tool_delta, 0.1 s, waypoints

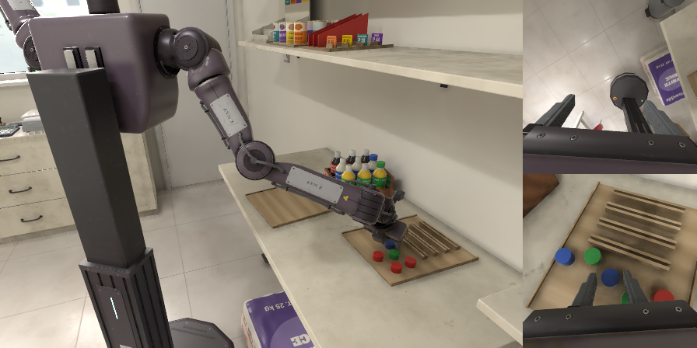R 367 614 808, 41 82 41, 71 0 -71, 42. L -568 140 1333, 0 100 0, 96 0 -27, 110. Base. Camera 647, -2 42 91, 100 4 0

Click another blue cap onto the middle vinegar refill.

R495500507499499501500 L500500500500500500500 B500500500
